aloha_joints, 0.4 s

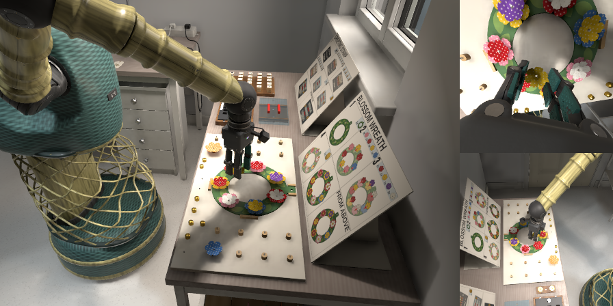R joints 138 28 26 107 -52 -52 63, 721 -220 73, 0 -1 -100, -37 -93 1, 39. Torso joints 444. Camera 856 -939 694, -17 77 -61, 97 22 0
[2.414, 0.491, 0.458, 1.874, -0.900, -0.906, 1.093, 0.35, 0.444]

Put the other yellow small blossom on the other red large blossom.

[2.421, 0.433, 0.467, 1.930, -0.885, -0.852, 1.174, 0.34, 0.444]
